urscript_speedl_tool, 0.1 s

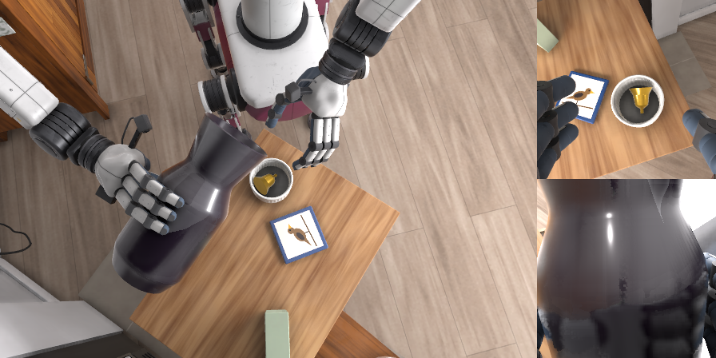R -144 680 135, 85 5 -52, -15 -93 -32, 116, tips 0 -70 145, 23 63 148, 0 63 147, -23 63 147. L 34 752 269, -44 73 -52, -56 23 79, 89, tips 0 58 145, 23 -50 147, 0 -48 146, -23 -50 147. Camera 925, -1 97 26, 100 1 0

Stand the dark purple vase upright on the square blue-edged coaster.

speedl(in_tool([0.002, -0.032, 0.033, 0.14, 0.18, 0.67]), a=5) # right
rq_move(51) # right
set_thumb([0.000, 0.000, 0.000]) # right
set_index([0.000, 0.000, 0.000]) # right
set_middle([0.000, 0.000, 0.000]) # right
set_ring([0.000, 0.000, 0.000]) # right
speedl(in_tool([0.061, -0.040, -0.111, 0.08, 0.02, 0.65]), a=5) # left
rq_move(111) # left
set_thumb([0.000, -0.028, 0.004]) # left
set_index([0.000, 0.029, 0.001]) # left
set_middle([0.000, 0.033, 0.001]) # left
set_ring([0.000, 0.029, 0.001]) # left
